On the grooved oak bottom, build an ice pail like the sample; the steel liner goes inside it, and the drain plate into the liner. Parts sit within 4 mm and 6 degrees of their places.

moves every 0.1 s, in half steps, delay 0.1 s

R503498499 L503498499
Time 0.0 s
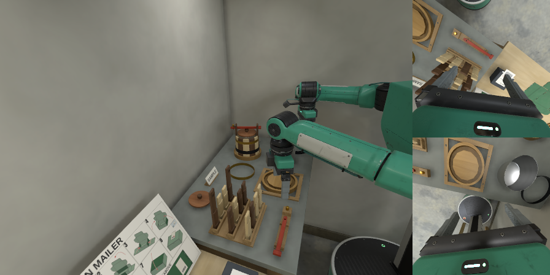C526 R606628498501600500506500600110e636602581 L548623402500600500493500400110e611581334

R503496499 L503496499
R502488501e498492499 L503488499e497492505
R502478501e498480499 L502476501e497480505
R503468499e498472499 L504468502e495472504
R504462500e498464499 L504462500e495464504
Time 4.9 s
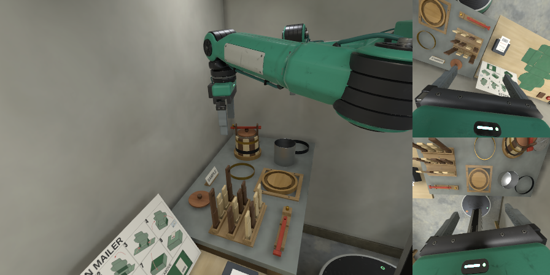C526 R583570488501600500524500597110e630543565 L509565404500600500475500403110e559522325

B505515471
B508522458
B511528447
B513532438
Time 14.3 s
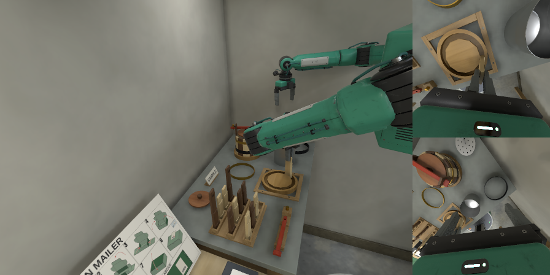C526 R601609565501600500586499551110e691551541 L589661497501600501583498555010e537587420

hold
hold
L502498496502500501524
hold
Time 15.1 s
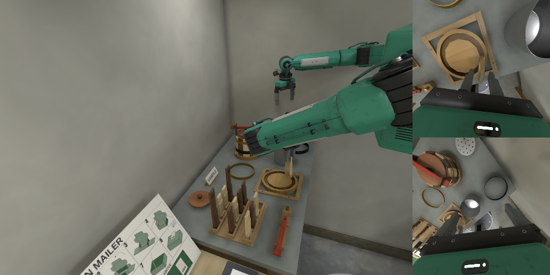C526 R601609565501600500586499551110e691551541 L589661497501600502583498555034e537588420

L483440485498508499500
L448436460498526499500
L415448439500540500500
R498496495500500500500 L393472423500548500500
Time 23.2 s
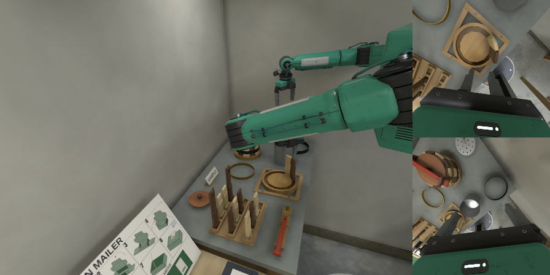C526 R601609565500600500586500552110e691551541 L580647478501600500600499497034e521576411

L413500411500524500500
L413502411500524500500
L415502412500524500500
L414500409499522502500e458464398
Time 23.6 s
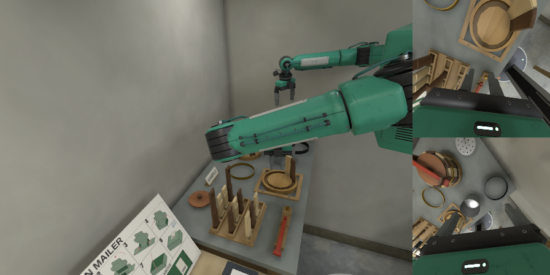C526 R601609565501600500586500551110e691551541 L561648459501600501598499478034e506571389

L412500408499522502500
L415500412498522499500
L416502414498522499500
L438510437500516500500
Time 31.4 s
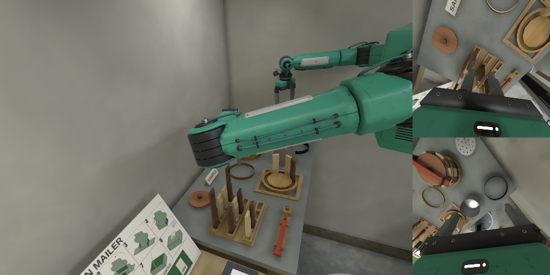C526 R601609565501600500586500551110e691551541 L512636455501600501599500484034e498560367

L449564458499544502500
L477574479499524502500
L494562495
L501538498
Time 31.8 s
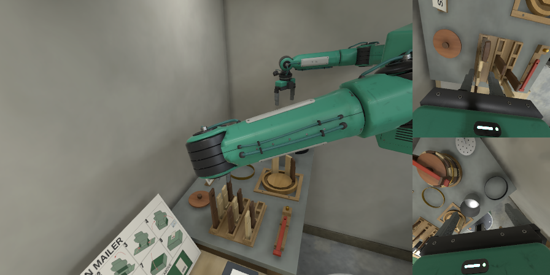C526 R600609565501600500586499551110e691551541 L502649448500600500589500455034e498561359

L504514497
L501500498
hold
hold
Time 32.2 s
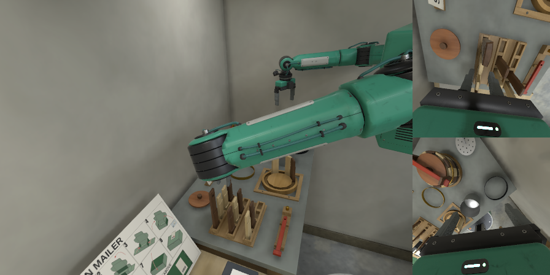C526 R600609565501600500586499552110e691551541 L502652448500600501589500455034e498563360

L503498499
hold
hold
L501518498
L501540498
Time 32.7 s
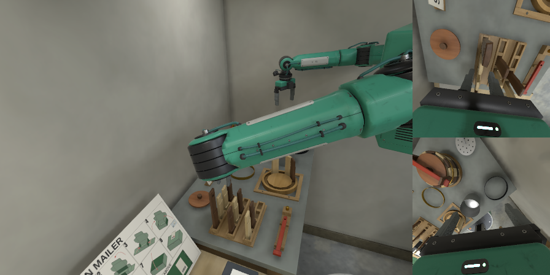C526 R600609565501600500586499552110e691551541 L502653448500600501589501455034e498563360

L503546499
L500540500500500500466
L501524498
hold
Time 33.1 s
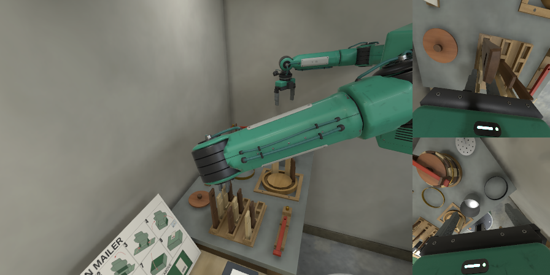C526 R600609565501600500586499551110e691551541 L502662448500600500589500455010e500568362

hold
L502494496
L501472498
L500440500
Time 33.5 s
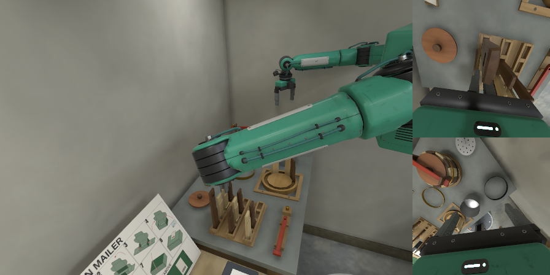C526 R600609565501600500586499551110e691551541 L503662448500600500589500455010e500568362

L503406499
L504380497e485444486
L501368498
L501366498
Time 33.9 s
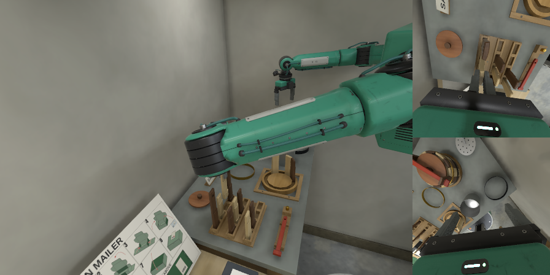C526 R600609565501600500586499552110e691551541 L502640448500600501589501455010e497559358

L503366499
L511376501
L550420516
L590474530e500494552
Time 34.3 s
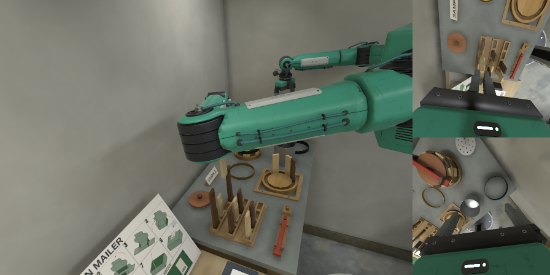C526 R600609565501600500586499551110e691551541 L504613449500600501589501455010e495548355

L611520538e504510567
L612546539501498498500
L611558538
L612560537
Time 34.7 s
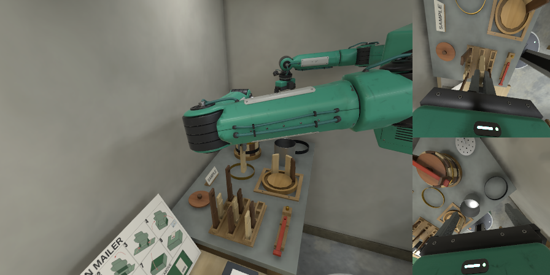C526 R601609565501600500586499551110e691551541 L528618457500600500590500456010e496549367

L611560534
L610558536
L609558538
L612560537
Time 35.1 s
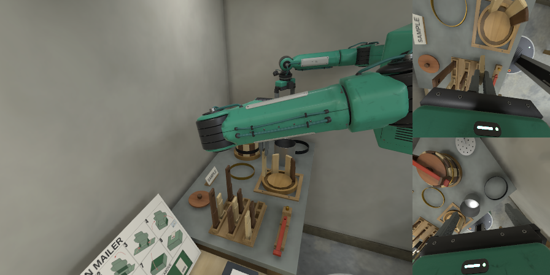C526 R601609565501600500586499552110e691551541 L553632466501600501590500456010e502560385

L610558536
L610556536
L606556534
L601556531e567540570
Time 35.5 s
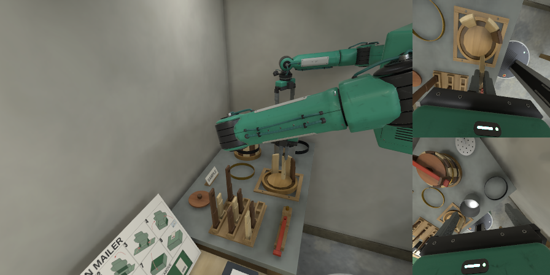C526 R601609565501600500586499551110e691551541 L577645475501600500590499456010e514571403

L568548521e551530546
L532538507
L510524498
L502508496
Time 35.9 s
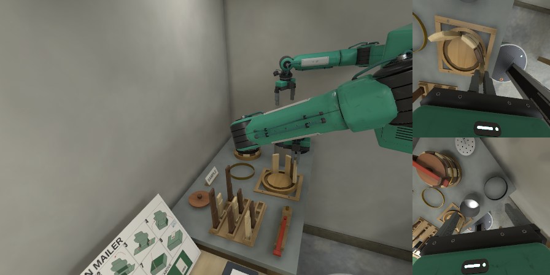C526 R601609565500600500586500551110e691551541 L590655479501600501590499456010e525579414

hold
hold
hold
L497502505500502500500
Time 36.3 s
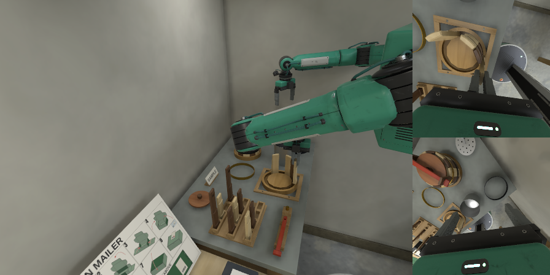C526 R601609565501600500586499552110e691551541 L590656479501600501590499456010e525580414

L493506510
L495510504
L498512499
L499516497
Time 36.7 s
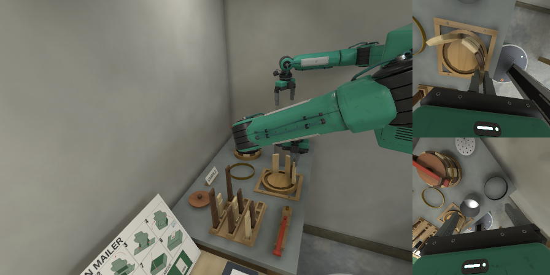C526 R601609565501600500586500551110e691551541 L590658481501600501590499455010e526580414

L501518498
L502516496
L500512496
hold
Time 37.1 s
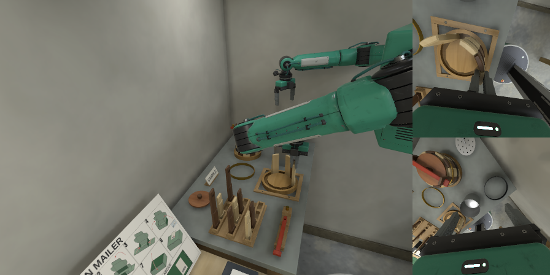C526 R601609565500600500586500552110e691551541 L590662481501600501590499455010e527582414

hold
hold
L499498497
hold
hold
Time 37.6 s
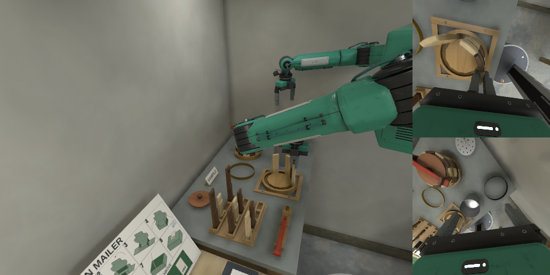C526 R601609565501600500586500551110e691551541 L590662481501600501590499455010e527582414

hold
L500498496500500500524
hold
hold
hold
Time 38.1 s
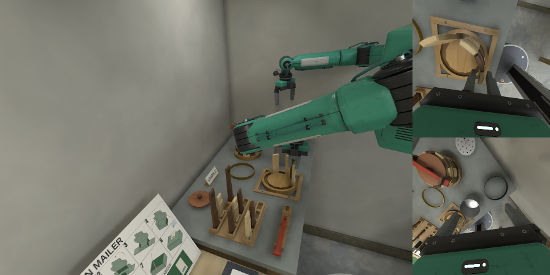C526 R601609565500600500586500552110e691551541 L590662481501600501590499455034e527582414

hold
L499482497
L496460494
L471444478
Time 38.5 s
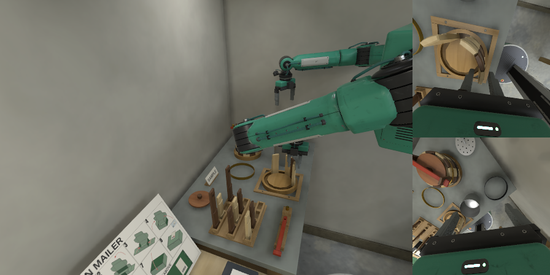C526 R601609565501600500586500551110e691551541 L589660481501600501590499455034e527581414

L437438461
L411458446
L397482438
L393496437
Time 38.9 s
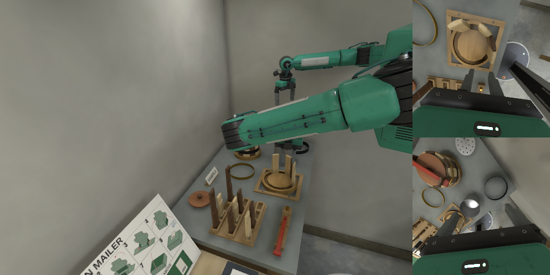C526 R601609565500600500586500552110e691551541 L577649474501600501589499455034e516574405

L393498437
L396498436
L393498437499500502500
L393498437e469468415
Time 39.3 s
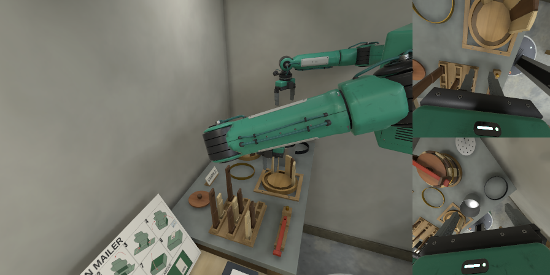C526 R601609565501600500586500551110e691551541 L553649460501600501589499455034e504569383

L391498436
L393498437
L401500438
L426508456
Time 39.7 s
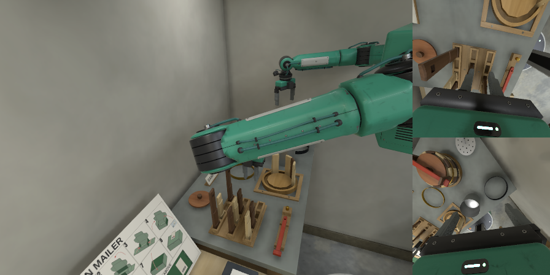C526 R601609565501600500586500551110e691551541 L529649447500600501589500455034e498562363

L463520476
L488518492
L497508496
hold
